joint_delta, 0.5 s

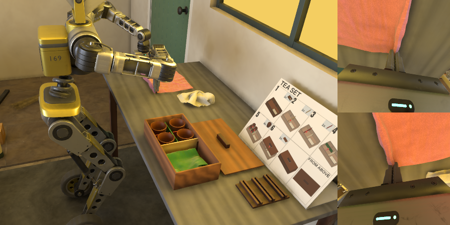R joints 77 7 -93 88 -103 85 -9, 401 38 25, 0 -1 -100, 100 2 0, 2. L joints 86 61 -105 113 81 -74 -35, 391 260 27, 0 0 -100, -100 -2 0, 2. Torso joints 360. Base. Camera -58 -1337 803, 31 79 -53, 94 -32 7

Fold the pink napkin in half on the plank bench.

R489530483651478514622498 L500558471637449499586498 B500500500
